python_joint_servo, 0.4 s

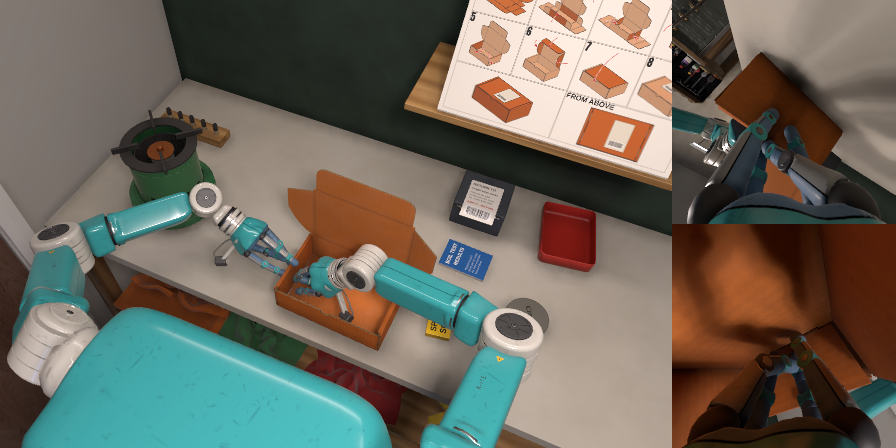R joints 72 28 -79 93 80 -41 -22, 433 75 884, 6 64 -76, -16 76 63, 0, tips 0 13 112, 19 0 131, 0 16 130, -15 0 130. L joints 41 51 -46 94 119 -59 -73, 441 127 914, -9 -87 -48, 7 48 -87, 0, tips 0 -24 110, 17 0 130, 0 -35 133, -10 0 128. Torso joints 455. Base. Camera -138 -227 1945, 56 23 -80, 39 -92 1
right.servo_j([1.249, 0.491, -1.376, 1.623, 1.388, -0.713, -0.376])
right.gripper.move(0.000)
right.move_thumb(0.000, 0.013, 0.112)
right.move_index(0.019, 0.000, 0.131)
right.move_middle(0.000, 0.016, 0.130)
right.move_ring(-0.015, 0.000, 0.130)
left.servo_j([0.716, 0.882, -0.805, 1.634, 2.080, -1.023, -1.266])
left.gripper.move(0.000)
left.move_thumb(0.000, -0.024, 0.110)
left.move_index(0.017, 0.000, 0.130)
left.move_middle(0.000, -0.035, 0.133)
left.move_ring(-0.010, 0.000, 0.128)
torso.move(0.455)
base.move(0.000, 0.000, 0.000)

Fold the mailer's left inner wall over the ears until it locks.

right.servo_j([1.240, 0.492, -1.371, 1.626, 1.397, -0.699, -0.394])
right.gripper.move(0.016)
right.move_thumb(0.000, 0.017, 0.109)
right.move_index(0.018, 0.000, 0.131)
right.move_middle(0.000, 0.049, 0.132)
right.move_ring(-0.018, 0.000, 0.131)
left.servo_j([0.722, 0.865, -0.827, 1.633, 2.051, -1.007, -1.245])
left.move_thumb(0.000, -0.025, 0.109)
left.move_index(0.021, -0.001, 0.131)
left.move_middle(0.000, 0.020, 0.110)
left.move_ring(-0.053, 0.000, 0.131)
